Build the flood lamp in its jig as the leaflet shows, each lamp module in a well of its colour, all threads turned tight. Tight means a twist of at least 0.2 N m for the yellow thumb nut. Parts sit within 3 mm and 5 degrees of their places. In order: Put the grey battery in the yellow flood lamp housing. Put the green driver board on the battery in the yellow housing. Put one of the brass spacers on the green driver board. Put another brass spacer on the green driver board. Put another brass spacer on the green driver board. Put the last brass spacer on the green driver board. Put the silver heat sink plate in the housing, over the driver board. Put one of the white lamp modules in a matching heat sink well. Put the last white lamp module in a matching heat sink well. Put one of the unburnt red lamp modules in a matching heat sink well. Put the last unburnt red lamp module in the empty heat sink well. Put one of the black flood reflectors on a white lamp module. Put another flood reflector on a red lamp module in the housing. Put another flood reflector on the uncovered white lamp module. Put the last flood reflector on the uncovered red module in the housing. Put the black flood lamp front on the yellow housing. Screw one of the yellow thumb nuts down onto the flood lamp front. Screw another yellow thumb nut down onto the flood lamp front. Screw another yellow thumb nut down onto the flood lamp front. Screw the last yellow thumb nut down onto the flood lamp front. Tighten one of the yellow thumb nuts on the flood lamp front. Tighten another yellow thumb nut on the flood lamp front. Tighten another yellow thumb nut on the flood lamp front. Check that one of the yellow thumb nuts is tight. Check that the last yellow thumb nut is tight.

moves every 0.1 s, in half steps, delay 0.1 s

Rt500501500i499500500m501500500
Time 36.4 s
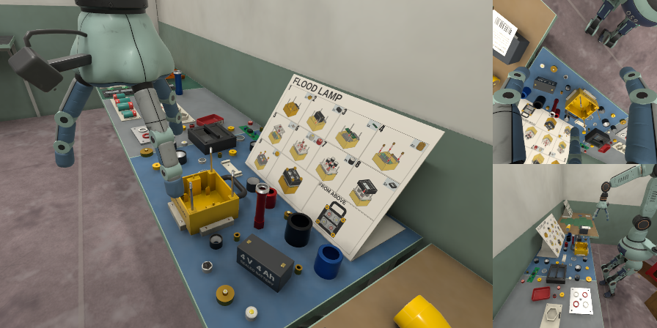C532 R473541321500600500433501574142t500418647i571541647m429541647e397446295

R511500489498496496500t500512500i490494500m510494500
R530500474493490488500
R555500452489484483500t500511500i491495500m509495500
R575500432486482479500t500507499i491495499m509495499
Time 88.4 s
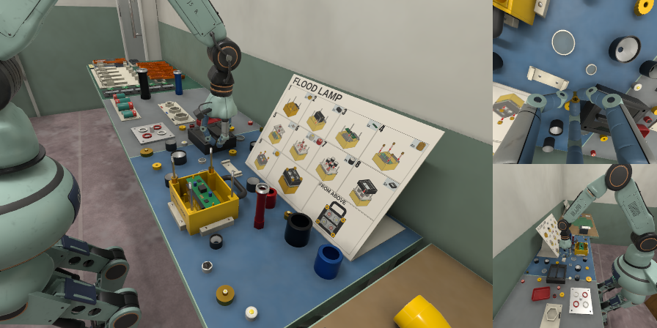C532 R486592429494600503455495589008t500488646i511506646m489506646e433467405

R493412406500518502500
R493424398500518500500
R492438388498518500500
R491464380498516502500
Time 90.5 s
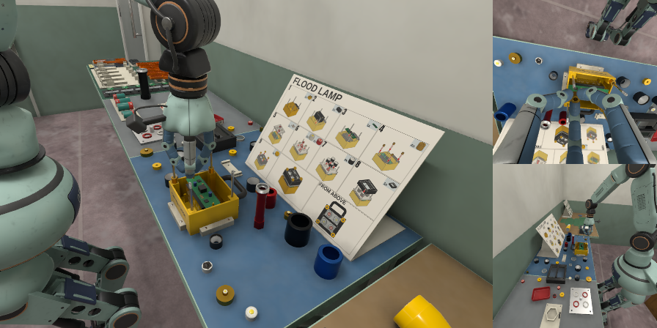C532 R479572359495600503480496598008t500488646i511506646m489506646e418454379

R498524500i487494493
R500518500
R500518500
R500526500
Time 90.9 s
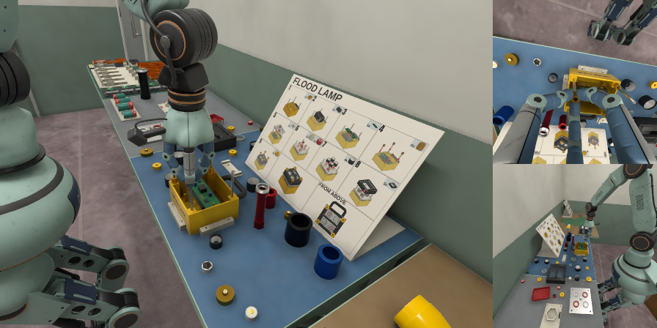C532 R479577359496600502480497598008t500488646i511506646m489506646e421455379

R500536500
R500542500
R500544500
R500544500
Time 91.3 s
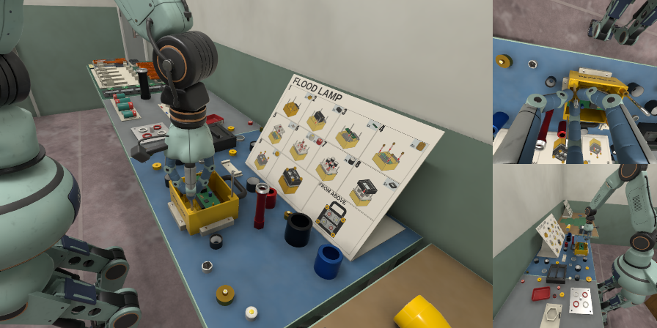C532 R479585359496600502480497598008t500488646i511506646m489506646e425458378

R500544500
R500534500
R500524498
R500512498
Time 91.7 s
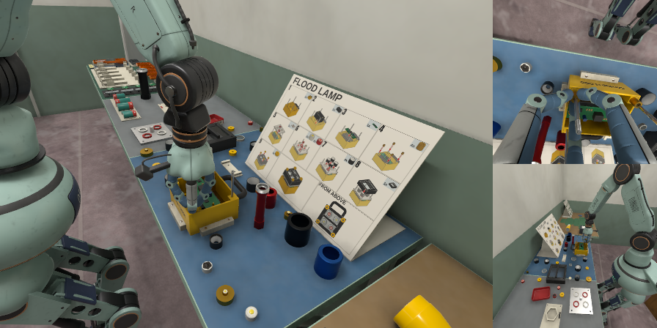C532 R479594359496600502480497598008t500488646i511506646m489506646e431461376

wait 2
Rt500505498i494497497m506497497
Rt500501500i499500500m501500500
R500500500t500498500i502501500m498501500
Rt500496500i504502500m497502500
Rt500496500m497502500
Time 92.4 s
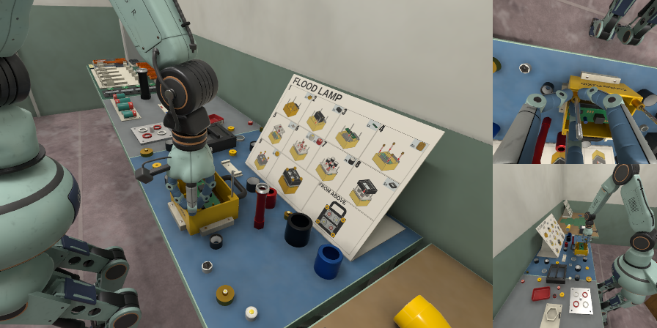C532 R479594359496600502480497598012t500487646i512507646m488507646e432462376

hold
Rt500497500i502501500m498501500
hold
Rt500498500m499501500
hold
R500484500t500499500
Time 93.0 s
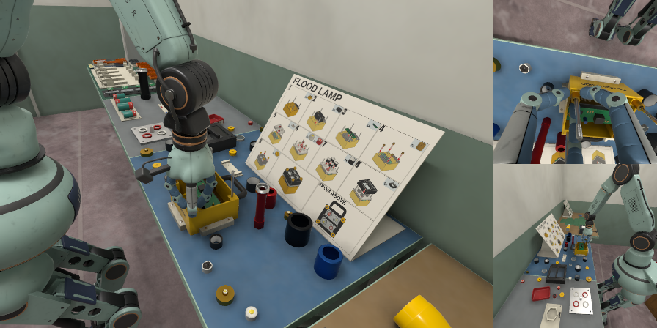C532 R479594359496600502480497598020t500482646i516509646m485509646e432462376

R500460500m499500500
R500436500
R500418500
R500424502
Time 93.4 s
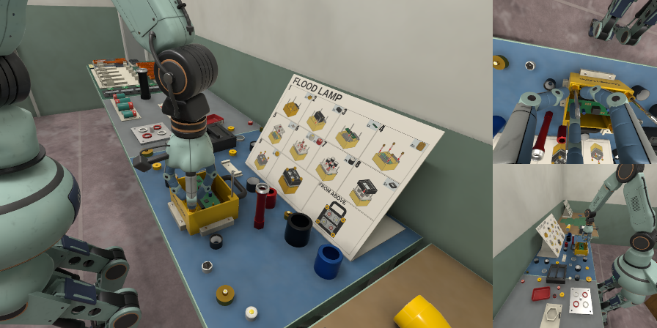C532 R479586359497600502480497598021t500481646i516509646m484509646e427458377

R502444504
R508468522
R513482547502498500500
R524488578502494498500
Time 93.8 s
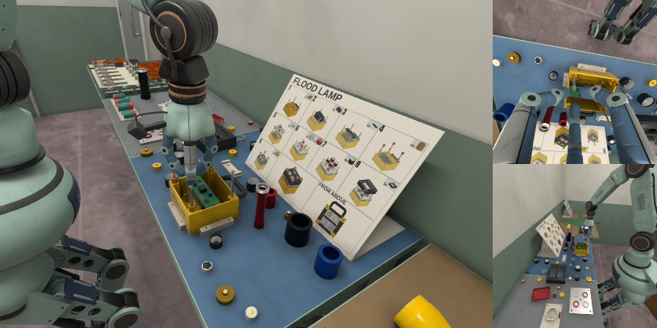C532 R479573361497600502480497598021t500481646i516509646m484509646e419454380

R532492606502486496500
R535496622504480494500
R537498628505478492500
R537500628505476492500
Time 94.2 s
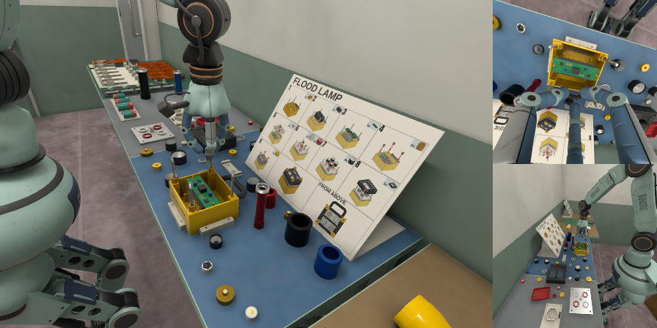C532 R486571382499600503471497596021t500481646i516509646m484509646e419454386

R540500629505476490500
R540502631505476490500
R538500630503474490500
R538502632503472490500
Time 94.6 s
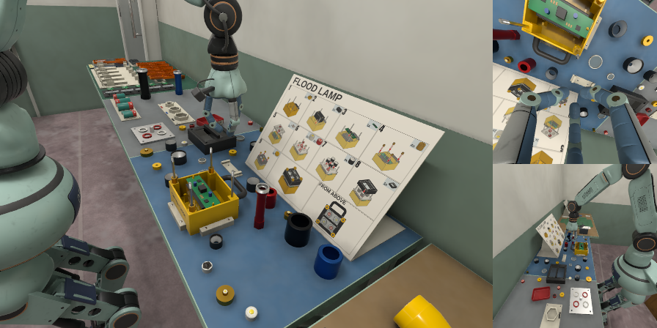C532 R495571410505600506454497589021t500481646i516509646m484509646e423457394

R538502630505472490500
R540508629503474488500
R540514629503474488500
R539524627503474488500
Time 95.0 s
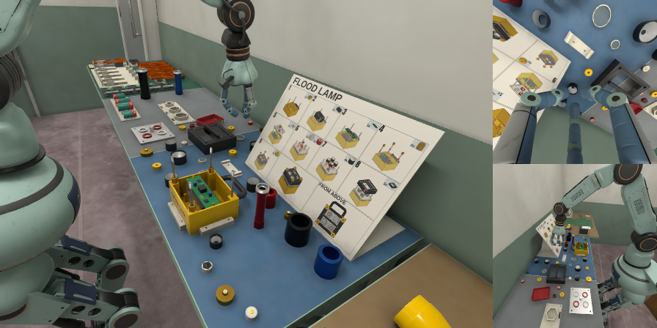C532 R504572439511599508437501577021t500481646i516509646m484509646e429464404

R537536626501474488500
R537552622501474488500
R536564614501476488500
R534572606501478488500
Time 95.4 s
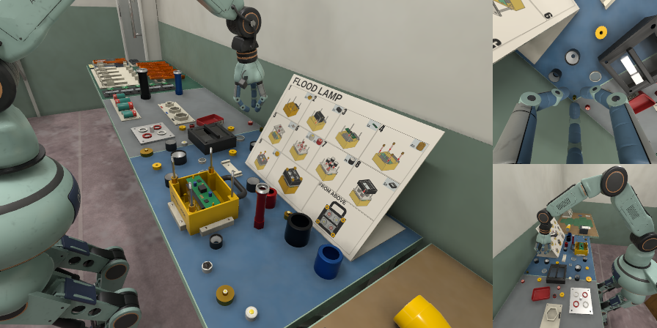C532 R512579466517598511423506564021t500481646i516509646m484509646e437476418

R529574598501478488500
R524568578501482490500
R516560551502488494500
R510542525502494496500
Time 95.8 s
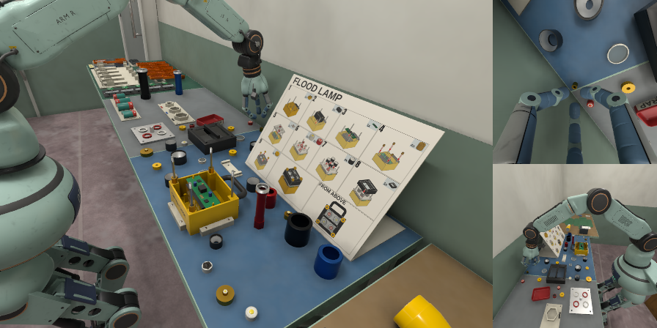C532 R518594487522597514415512551021t500481646i516509646m484509646e444494430

R505520510
hold
hold
hold
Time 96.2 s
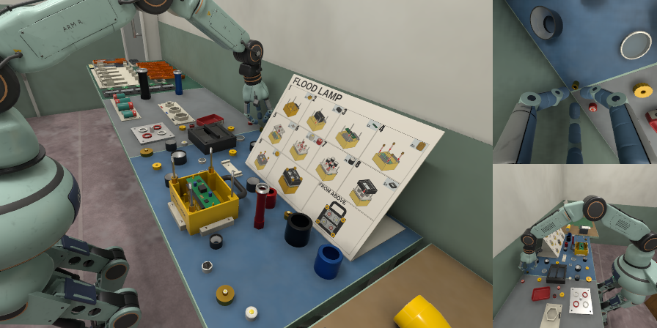C532 R520599491523596515414513549021t500481646i516509646m484509646e445500432

hold
R510516505
R517534513498500500500
R513544509
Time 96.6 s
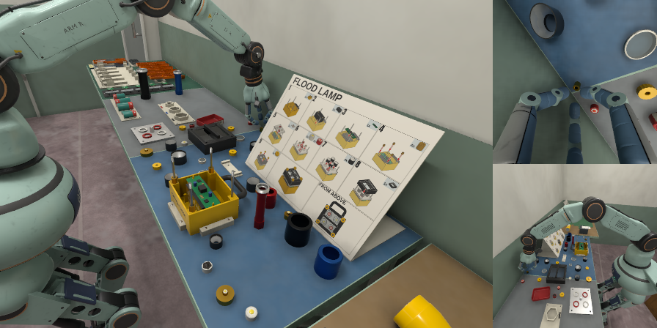C532 R521602491523596515414514549021t500481646i516509646m484509646e446501433

R504540504
R500522500
hold
hold
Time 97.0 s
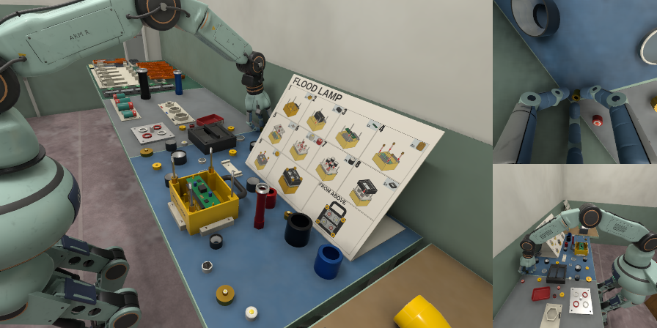C532 R522608492523596514414514549021t500481646i516509646m484509646e448508435

Rt500504500i497498500m504498500
Rt500502499i497499499m503499499
Rt500503500i497499500m503499500
Ri498499499m502499499
Rt500503499i496498498m504497498
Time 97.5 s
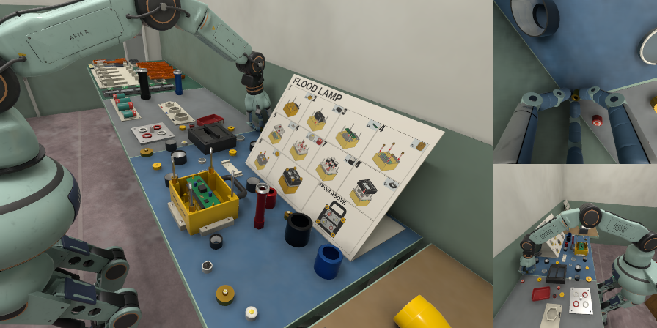C532 R522608492523596514414514549016t500484646i513508646m486508646e448508435

Rt500501500i500499500m501499500
Rt500503499i496498499m504498499
hold
hold
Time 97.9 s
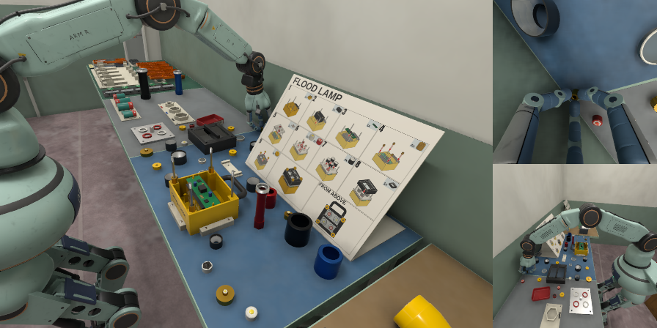C532 R522608492523596514414514549011t500486646i511507645m489506645e448508435

R492500495t500502499i497498499m503498499
R481500487
R475500484
R477502486
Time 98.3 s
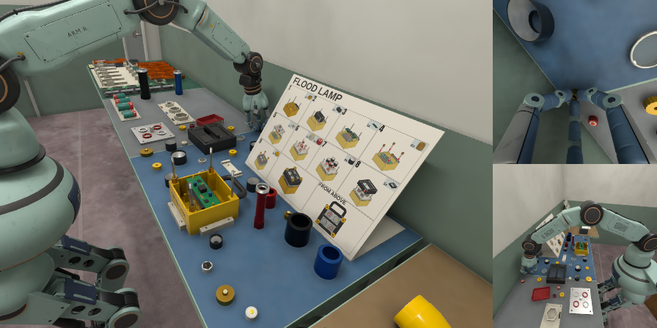C532 R520608491524596514414514549009t500487645i510506645m490506645e447505434

R485500491t500503499
Rt500502499i499499499m502500499
Rt500501500i500499500
hold
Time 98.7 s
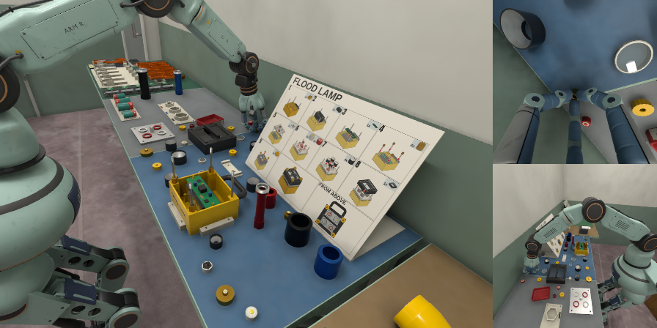C532 R517608489524596514414514549008t500487645i510506645m490505645e445501433

Rm501499500
Ri498499499
hold
Ri499500500m501500500
Rt500499500i501501500m499501499
Rt500496500i503502500m497502499
Ri504502500m497502500
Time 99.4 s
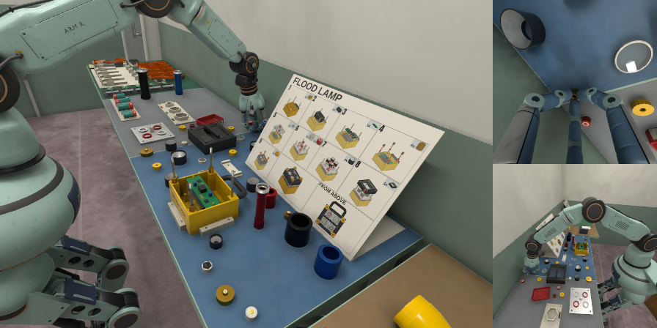C532 R517608489523596514414514549010t500486646i511507645m490506645e445501433

Ri503501500
Ri503501501m497502501
Rt500499501i502501501
Rt500499501i502501501m497502501
R502502500496500506500t500499501
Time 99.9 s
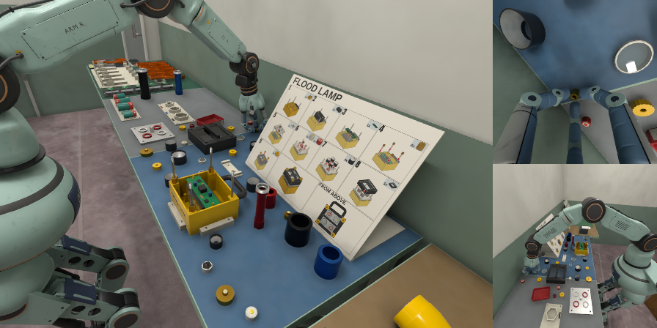C532 R517608489523596514414514549019t500482646i515508646m486508646e446502433

R502504502493500513500t500499500i501501500
R502504502491500515500
R502504500489500517500i501501500
R502504500489500517500
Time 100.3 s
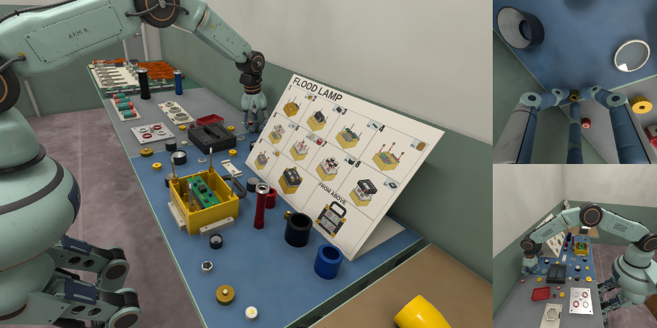C532 R517609489515599509413509548021t500481646i516509646m484509646e447507434

R502502500491500515500
hold
R500502500498500502500
hold
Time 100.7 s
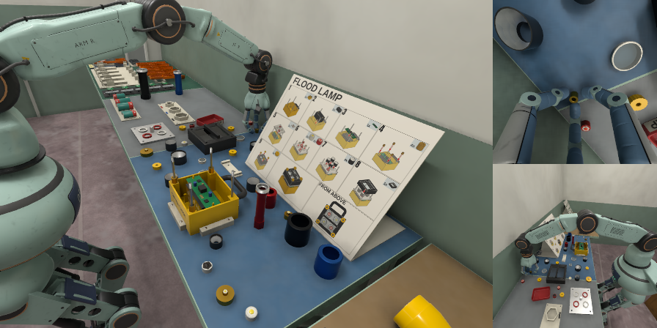C532 R517609489506600504412504548022t500481646i516510646m484509646e450516436

hold
hold
R502498500
R504498500
R504500500
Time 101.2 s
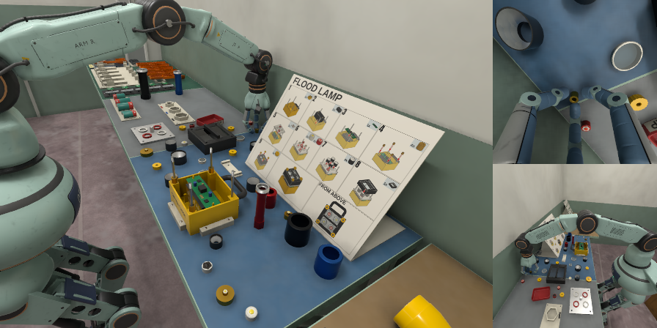C532 R518609489506600503412504548022t500481646i516510646m484509646e450516436

hold
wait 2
Rt500505500i496498500m503498500
hold
Ri496498500
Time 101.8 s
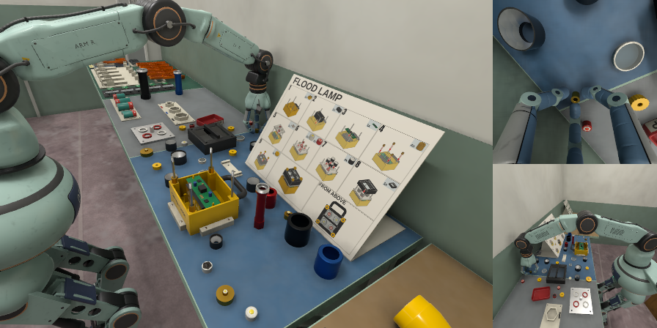C532 R518609489506600503412504548021t500482646i516509646m484509646e450517436

Rt500505500i496497500m504498500
Rt500504500i496497500
Rt500504500i496497500m504498500
Rt500502499i497498498m503498498
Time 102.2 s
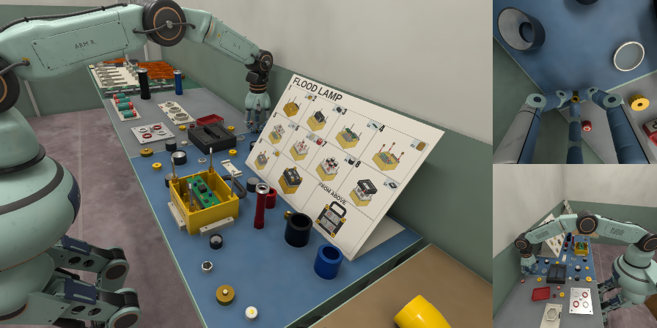C532 R518609489506600503412504548012t500488647i512507647m488507647e450517436

Rt500506496i492495494m508495495
Rt500510494i487493491m513492492
Ri487493492
R500488500
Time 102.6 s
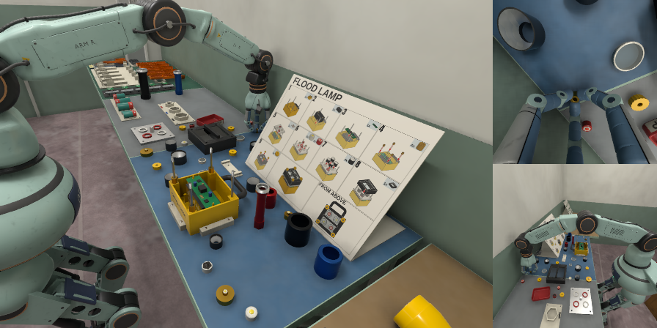C532 R518609489506600503412504548009t500488646i511506646m488507646e450517436

R500464496
R497440482
R493420460500504500500
R492404440
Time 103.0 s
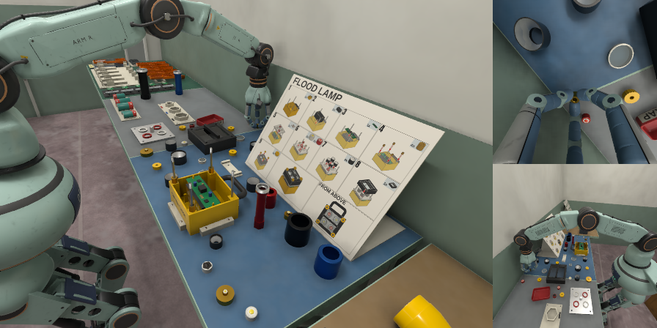C532 R518602487506600503412504548009t500489646i510506645m488506646e449511434

R489394427500506502500
R484398417498506502500
R479408403498506500500
R472426390498506500500
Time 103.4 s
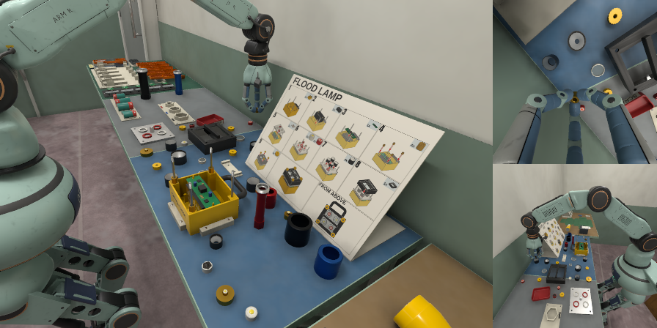C532 R515580472507600504415504552009t500489646i510506645m488506646e443488424

R465448376498506502500
R460468371498506502500
R458486371498506502500i489493494m513493492
R460496367498506500500
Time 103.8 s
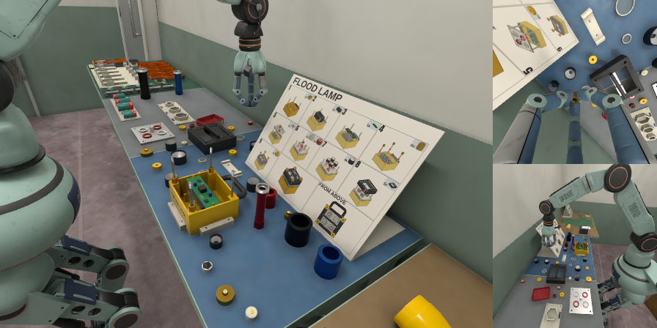C532 R507568447507600503417504556009t500489646i510506645m488506646e433469409

R466500366498506500500
R476500363498506502500
R486500365498504502500
R498500366498504500500
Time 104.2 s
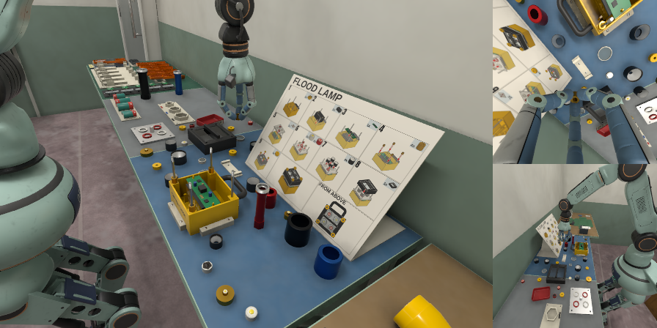C532 R500568417507600503420504559009t500489646i511506646m489506646e424459397

R506502363498506500500
R508504369
R507506383498504500500
R503508406498502500500
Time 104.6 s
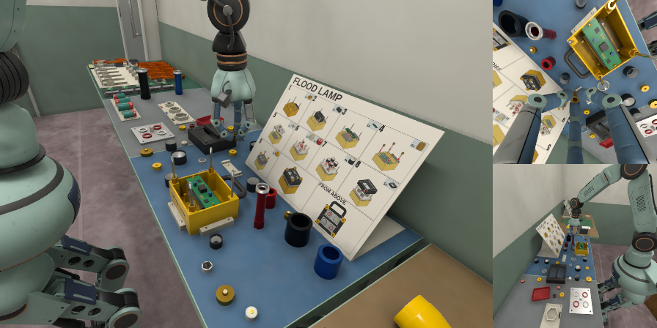C532 R500568388507600503422504562009t500489646i511506646m489506646e423457387

R499508426
R496506452
R499502480
hold
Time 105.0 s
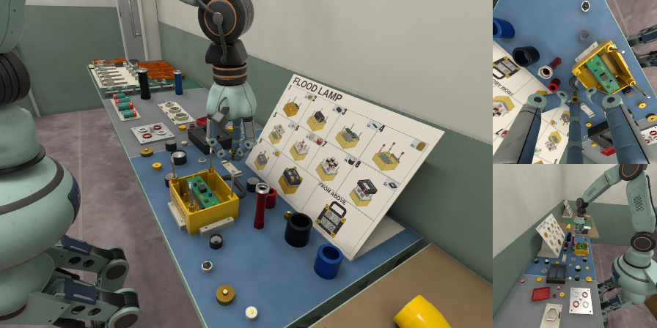C532 R499569371507600502422504563009t500489646i511506646m489506646e425457382

R500500502
hold
hold
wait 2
R500514502498500500500
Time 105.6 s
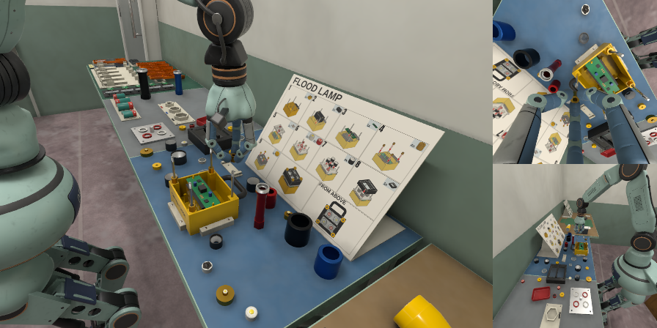C532 R499570371507600502422504563009t500489646i511506646m489506646e425457382

R498528502496500502500
R498530502
R500524500
R500518498t500510495m511492493
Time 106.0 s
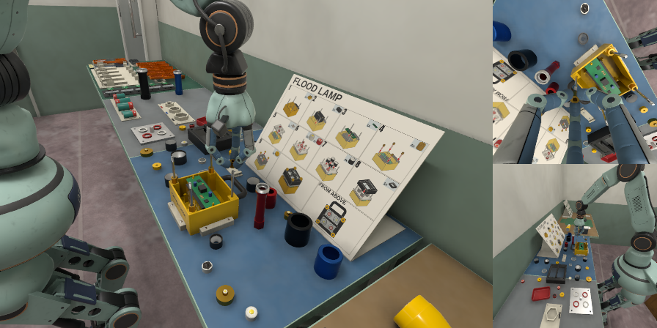C532 R499574371506600500422504562009t500489646i511506646m489506646e427459383

R500518500
R500528500
R500538500
R500542500
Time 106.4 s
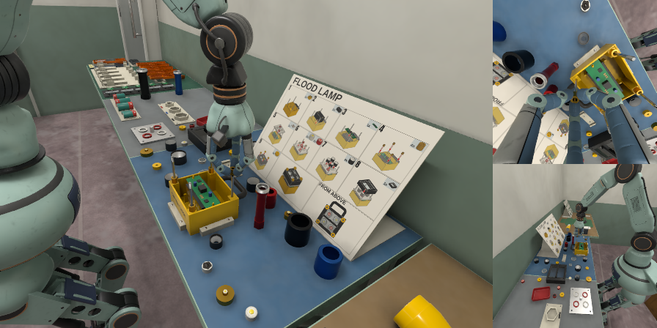C532 R499579371506600500422504562009t500489646i510506646m489506646e430460382

R500544500
R500542500
R500542500
R500534500
